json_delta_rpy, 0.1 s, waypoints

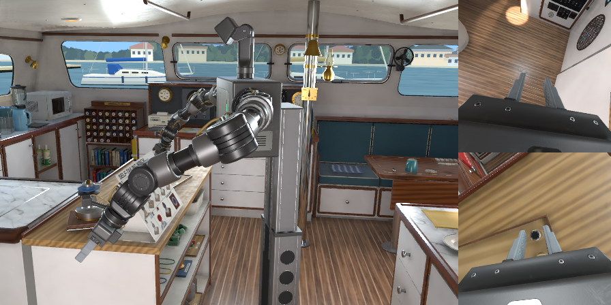R 388 -863 96, 41 -32 -85, -62 -79 0, 35. L 592 499 192, 63 -11 -77, -17 -99 0, 37. Camera 404 1560 707, -18 -96 -23, -98 18 1

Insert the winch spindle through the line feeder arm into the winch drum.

{"right": {"position": {"x": 0.2, "y": -0.2, "z": 0.3}, "rotation": {"roll": 0.0, "pitch": 0.1, "yaw": 0.8}}, "left": {"position": {"x": -0.2, "y": 0.1, "z": -0.1}}}
